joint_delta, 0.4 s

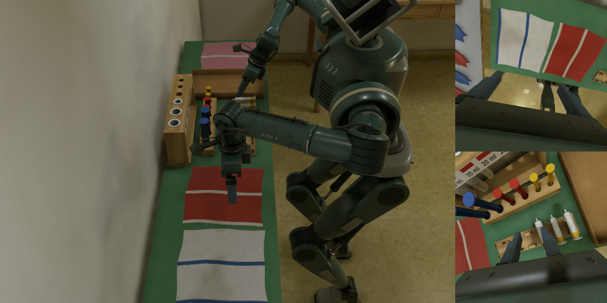R joints 94 69 -106 140 -124 69 -92, 384 -222 149, 44 8 -89, -14 -98 -16, 38. L joints -20 120 26 108 118 -85 28, 394 367 301, 0 0 -100, 0 -100 0, 110. Torso joints 346. Base. Camera 346 1184 1195, 5 -72 -69, -100 -3 -4

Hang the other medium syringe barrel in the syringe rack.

R435478421520311506493500 L500500500501499501500500 B500500500
